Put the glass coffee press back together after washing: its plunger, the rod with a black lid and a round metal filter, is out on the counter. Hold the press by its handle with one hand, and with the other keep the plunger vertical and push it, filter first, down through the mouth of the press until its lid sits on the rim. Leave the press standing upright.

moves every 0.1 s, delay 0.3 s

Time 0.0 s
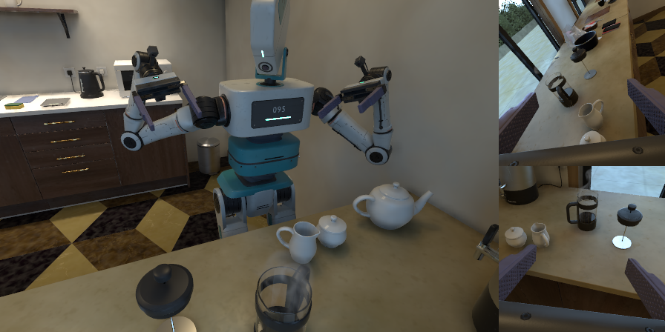C528 R445559429552550430416512447128e386595488 L562554443434529431441536572128e626607492

hold
R501501497 L499502497
R501502492501501501493 L497504492501499500492
R503504482502501502500 L494509482504498500500
R505507471504502503494 L491515471506497499492
R506509462505503504500 L489521461507496499500
R507511455505503504493e490475482 L487523455508495499492
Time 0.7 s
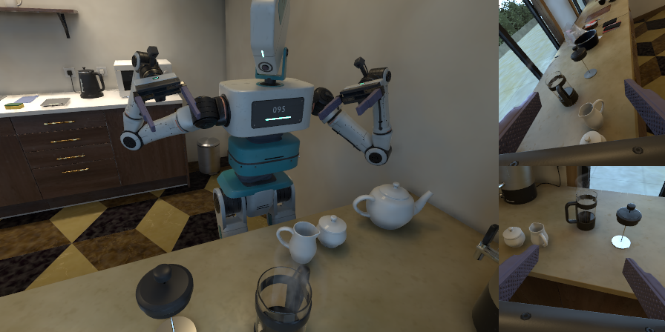C528 R446560425550552431416512448121e385593487 L561556439435531431440534572120e625607491

R507512451505504504500e491472476 L485525453508494499500
R507512450506504505493e492468469 L485525452509494499492
R508511451506504505500e495468463 L486525453509494499500
R508511450505504505494e500471459 L486526453509494499492
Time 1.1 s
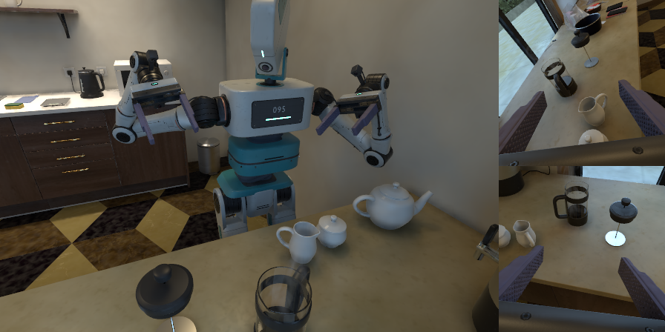C528 R449564406544560434413511452108e381582479 L555565420440540431436527572104e621607485

R508511450505504505500e503476457 L485526453509494500500
R507511450505504505493e508479455 L485525452508494499492
R507512450505504505500e512483453 L485525452508494499500
R507511450505505505493 L485525453509494499492
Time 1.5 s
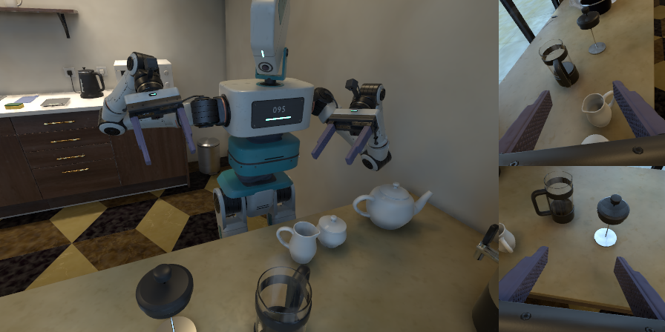C528 R452569385536570438410509458095e380569461 L548577400446551433430518569088e614605474

R508511450506505505500 L486525453509494499500
R508511450506504505494 L486524453508494499492e473490476
R507511451505504505500 L485525453508494500500e471489476
R507510451505504505495 L484524453508494500494e470485477
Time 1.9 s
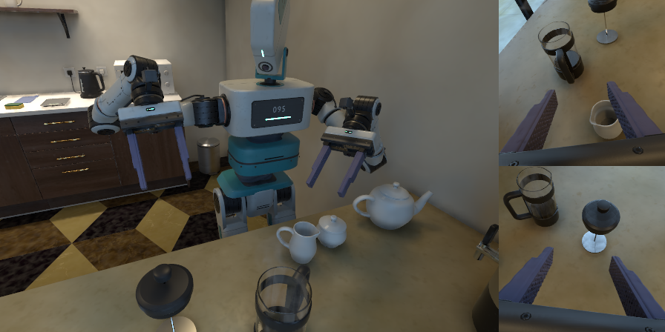C528 R455575363527578443407505464081e387562440 L541588380453561436425510565072e604601464

R507510454505504504500 L486523456508495499500e470481478
R506509460504503504500 L488520461507495499500
R504506470503502503500 L490515470505496500500
R503503480501502502500 L494509480503497500500
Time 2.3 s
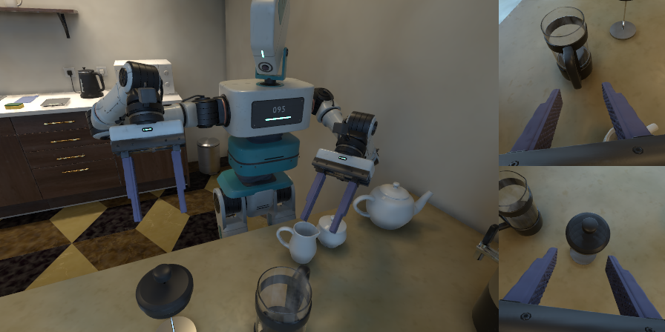C528 R458580342518585450405502469070e399559423 L534598360458570441420503560058e591594454

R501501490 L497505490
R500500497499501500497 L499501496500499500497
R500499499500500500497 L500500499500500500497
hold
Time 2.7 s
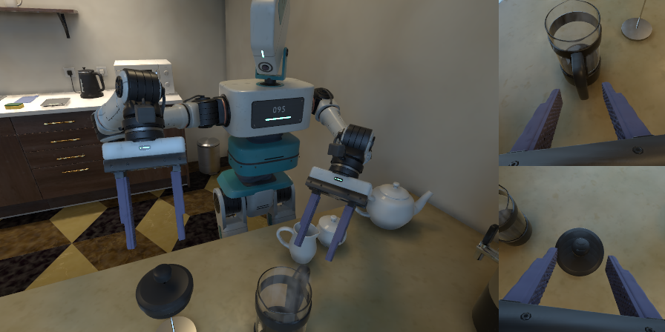C528 R459582333514587452404500471070e406558416 L531603350461573444418500557058e584589450

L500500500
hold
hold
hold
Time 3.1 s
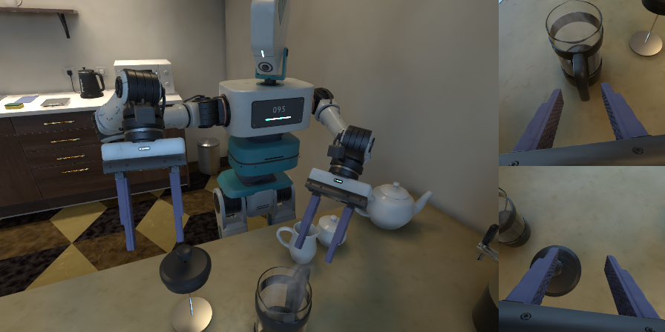C528 R459582332514587452404500471067e406558416 L531603350461573444418500557055e584588449

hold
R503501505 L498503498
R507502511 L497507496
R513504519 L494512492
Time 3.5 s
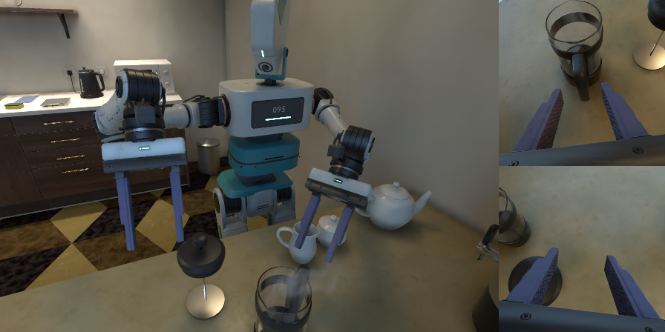C528 R459582332514587452404500471067e406558416 L531603350461573444418500557055e584588449

R518507526 L492516489
R520511527 L491517488
R520515523 L491517488
R516521510 L493513490
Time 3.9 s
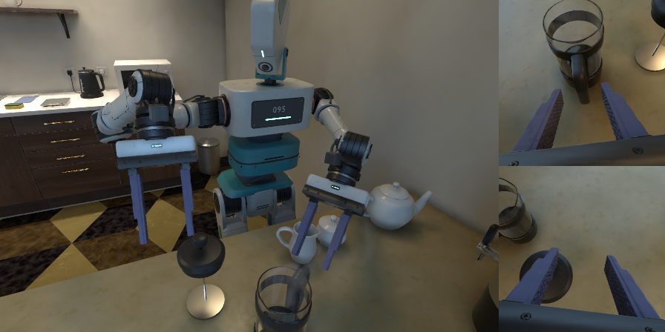C528 R464583340514587452404500471067e404559417 L528608347461573444418500557055e581588449

R510525497 L496508494
R506521492 L498504497
R503514493
R501506496
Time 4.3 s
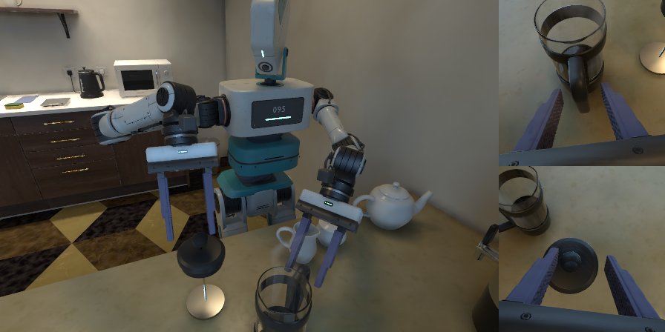C528 R471592345514587452404499471067e404561417 L525614343461573444418500557055e576587448

R500502499
hold
hold
R503500504
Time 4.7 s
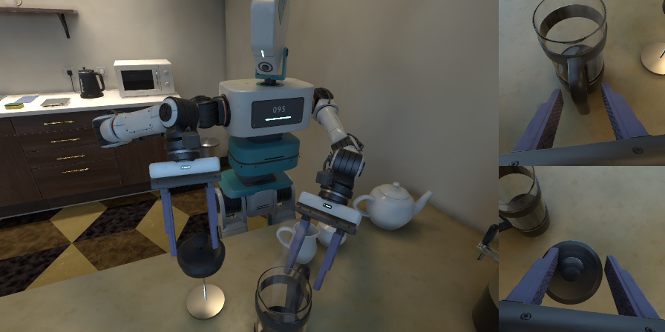C528 R472596343514587452404500471067e405562417 L525614343461573444418500557055e576588448

R505500508
R505500509
R503500506
R502500503
hold
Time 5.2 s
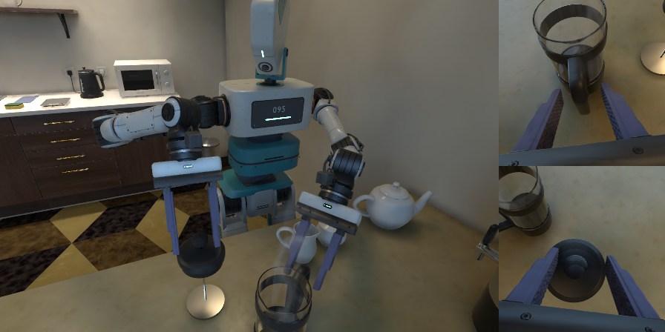C528 R473596345514587452404500471067e404562417 L525614343461573444418500557055e576588448

hold
R500500500500500500460 L500500500500501500460
R500500500500500500460 L500500500500501500460
R500500500500500500460 L500499500500500500460
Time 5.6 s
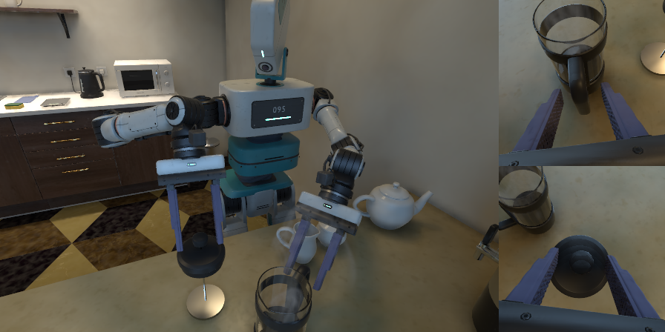C528 R474596346514587452404500471067e404562417 L525614343461573444418500557055e576588448

R500500500500500500471 L500500500500500500460
L500500500500500500479
hold
hold
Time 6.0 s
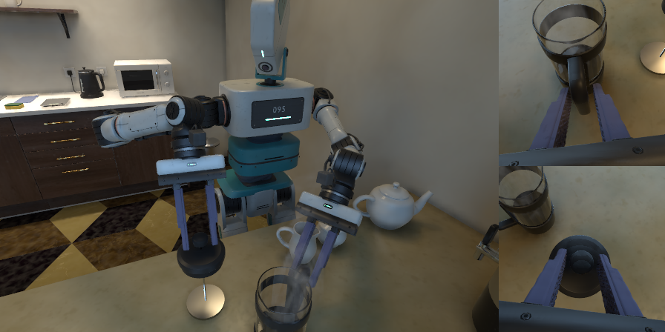C528 R474596346514587452404500471031e404562417 L525614343461573444418500557020e576587448

R500500500500500500492
R500499500
R500495500
R500488500
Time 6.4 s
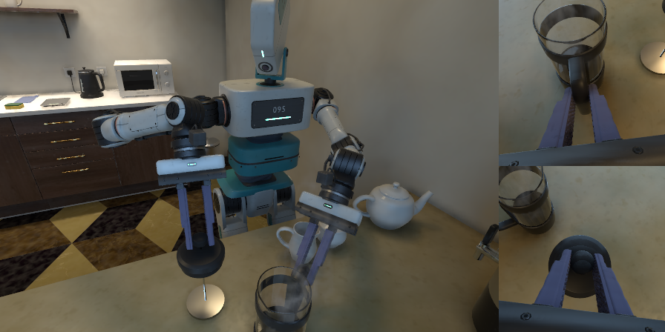C528 R474596346514587452404500471031e404562417 L525614343461573444418500557020e576587448

R500476500
R500466500500499500500e506488496
R500457500e510483494
R500451500e513480493
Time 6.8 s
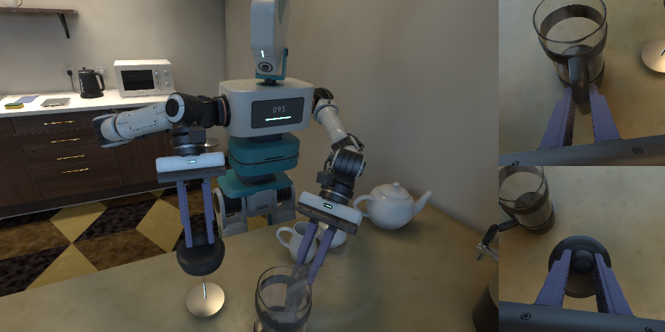C528 R474592347514587452404500471030e406560416 L525614343461573444418500557020e576587448

R501448500499499500500e517480491
R503449498e519479491
R509452495500499500500
R518455490
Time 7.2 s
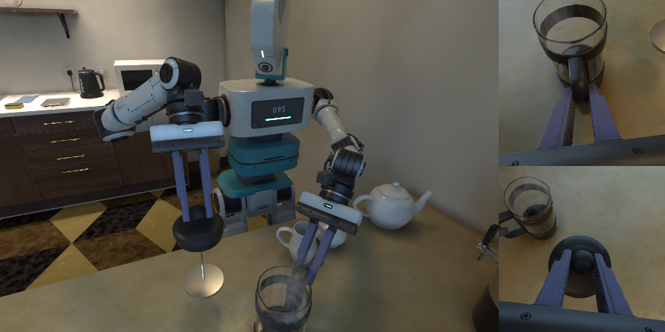C528 R474573347515587453405500470030e411552413 L525614343461573444418500557020e576588448

R529465484499499500500
R537477479499498500500
R542488477
R545494476499499500500
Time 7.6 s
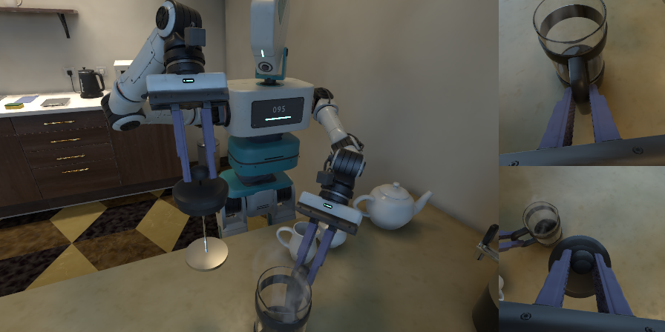C528 R480552343516587453405500468030e425542407 L525614343461573444418500557020e576587448

R544498476498499500500
R541501477
R535505480499499499500
R529508483
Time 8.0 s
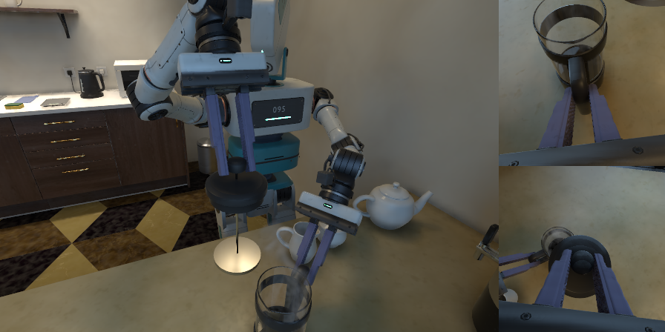C528 R498547333516587454406500466030e446535404 L525614343461573444418500557020e576587448

R519508488
R511506493
R505503497 L499500500
hold
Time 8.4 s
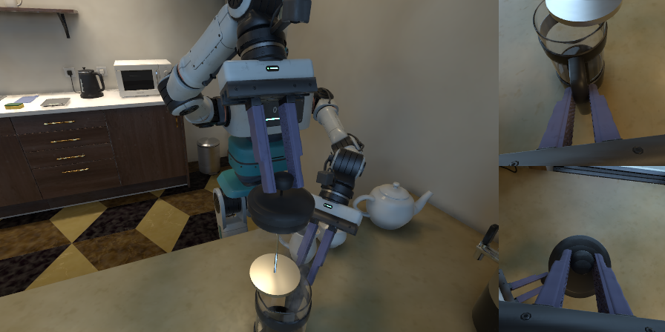C528 R512550325517587454406500465030e460533404 L525614343461573444418500557020e576587448

hold
R499500500500499500500
hold
hold
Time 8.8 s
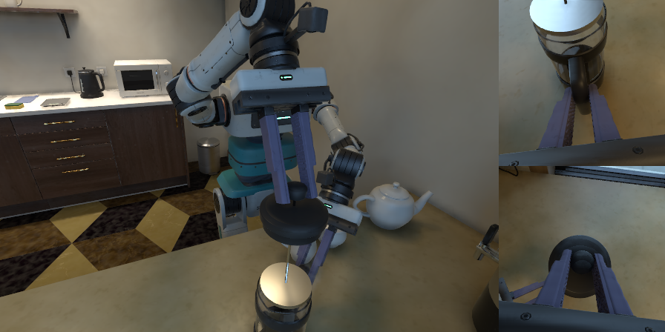C528 R514551324517587453406500465030e462534404 L525614343461573444418500557020e576587448

R500501500
R500504500499500500500
R499510500
R499517501
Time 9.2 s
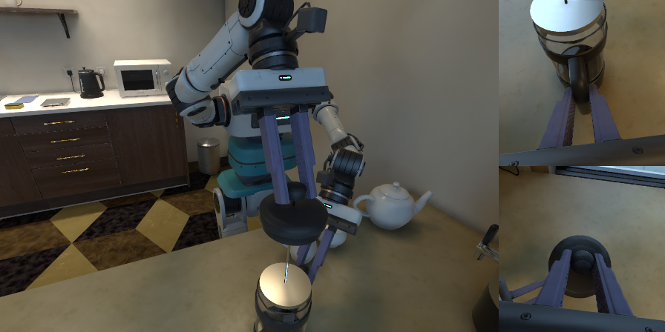C528 R514551324518587453407500464030e461534403 L525614343461573444418500557020e576588448

R500525500
R500531500
R500533500
R500534500
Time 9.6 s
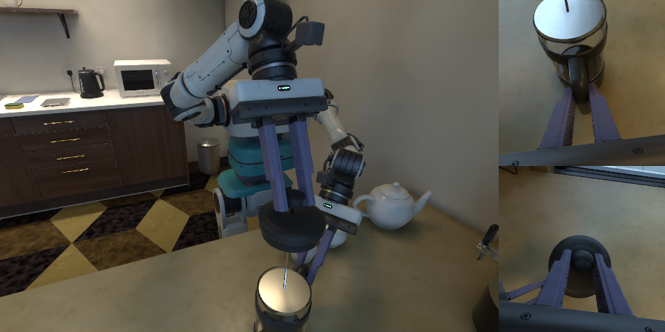C528 R514557324518586452407500464030e456539401 L525614343461573444418500557020e576588448

R500534500
R499534500
R499532501
R500530501
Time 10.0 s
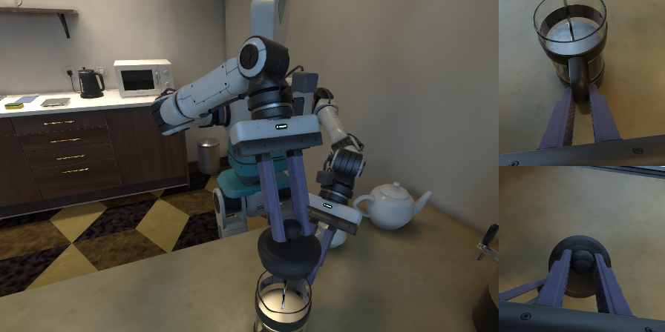C528 R514572324518586452407500464030e449548399 L525614343461573444418500557020e576588448

R500524500
R500518500
R500513500
R500510500
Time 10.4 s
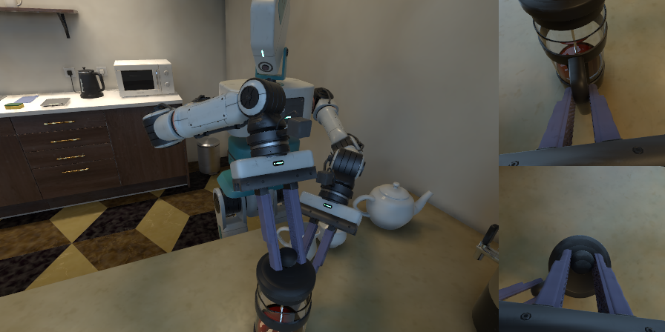C528 R514586324518586452407500464030e445555398 L525614343461573444418500557020e576588448

R499505500
hold
hold
R499504500501500500537 L500500500500500500536
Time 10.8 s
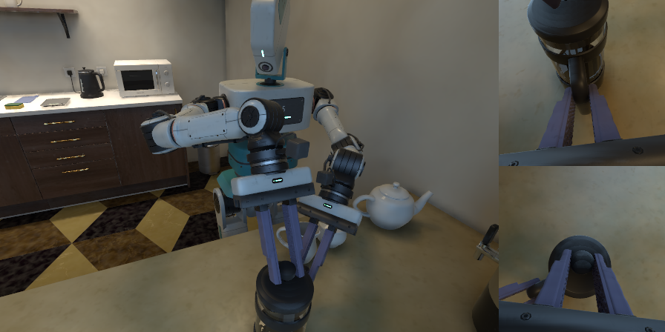C528 R514590324518586452407500464030e444556398 L525614343461573444418500557020e576587448

hold
hold
hold
hold
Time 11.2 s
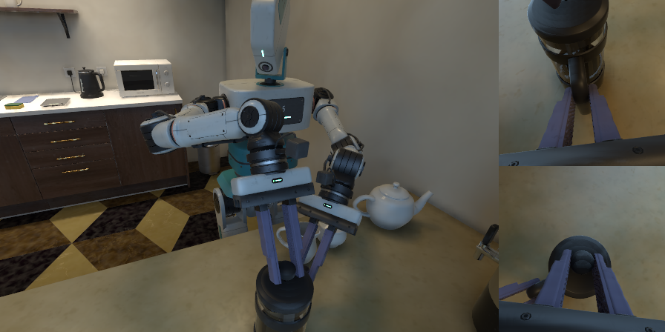C528 R514590324518586452407500464030e444557398 L525614343461573444418500557020e576587448

hold
R500498501 L501499501
R499494502 L502496503
R498488505 L504492506
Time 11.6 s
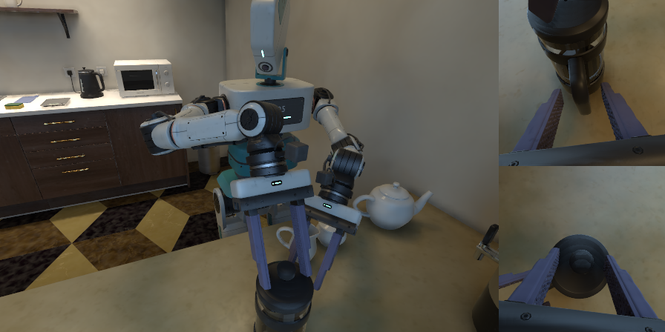C528 R514591324518586453407500464067e444557398 L525614343461573444418500557056e576587448

R496477511 L508483512
R495466516 L512474518
R493458519 L515466523e518501504
R492455521 L517463525
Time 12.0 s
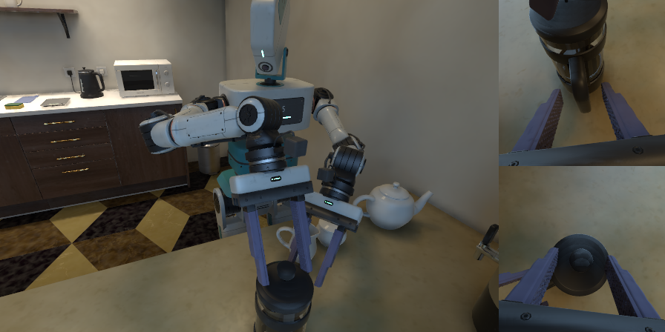C528 R513588326518586453407500464067e443555399 L526611345461573444418500557056e580588449

R492457520 L517466524
R493463517 L514471520
R495475512 L509480514
R497485507 L505488509
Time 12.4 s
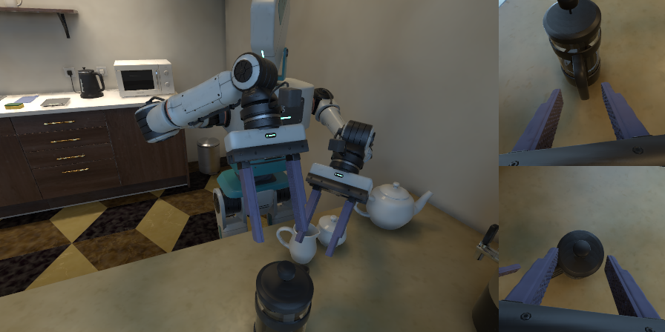C528 R510569334518586453407500464067e442546400 L533597355461573444418500557056e588588450

R499493503 L503494504
hold
hold
hold
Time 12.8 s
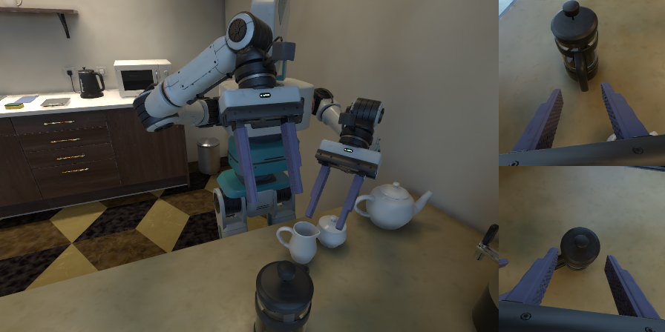C528 R508559339518586453407500464067e442543402 L537589360461573444418500557056e591586451

hold
hold
hold
hold
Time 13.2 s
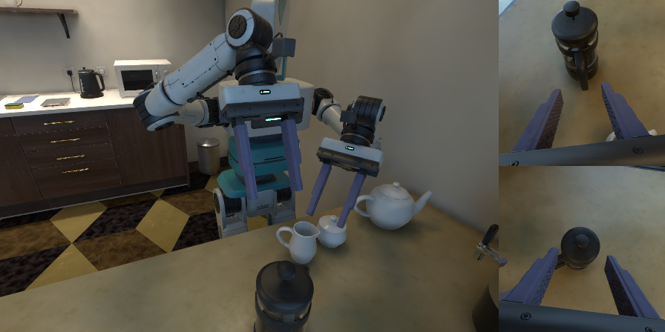C528 R508559339518586453407500464067e442542402 L537589360461573444418500557056e591586451

hold
hold
hold
hold
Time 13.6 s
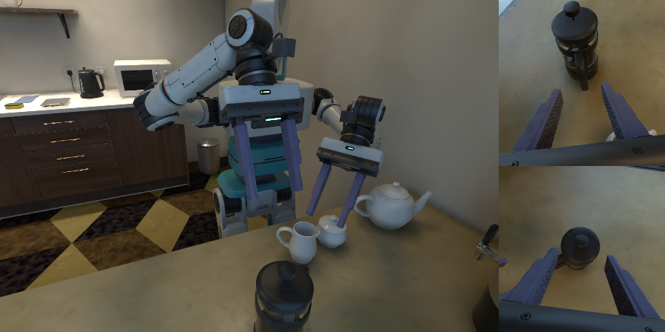C528 R509559339518586453407500464067e442542402 L537589360461573444418500557056e591586451

hold
hold
hold
hold
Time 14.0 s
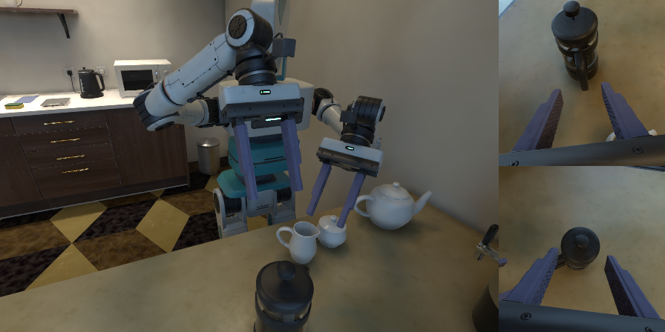C528 R509559339518586453407500464067e442543402 L537589360461573444418500557056e591586451

done
